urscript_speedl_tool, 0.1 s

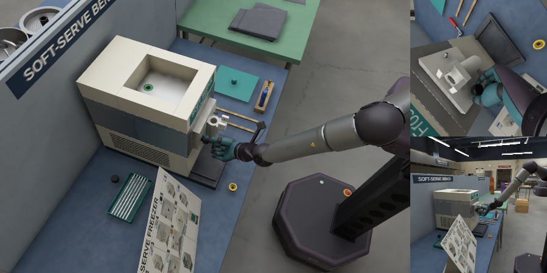R 47 933 603, -94 1 35, 12 94 31, 14, tips 15 26 125, 18 65 125, 6 45 71, -10 42 62, -21 41 56. Base. Camera 1188, 3 83 55, 100 -4 0

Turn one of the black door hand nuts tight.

speedl(in_tool([0.000, 0.000, 0.000, 0.00, 0.00, 0.00]), a=5)
rq_move(255)
set_thumb([-0.036, -0.203, 0.055])
set_index([-0.028, 0.184, 0.049])
set_middle([0.000, 0.000, 0.000])
set_ring([0.000, 0.000, 0.000])
set_little([0.000, 0.000, 0.000])
set_base([0.000, 0.000, 0.00])
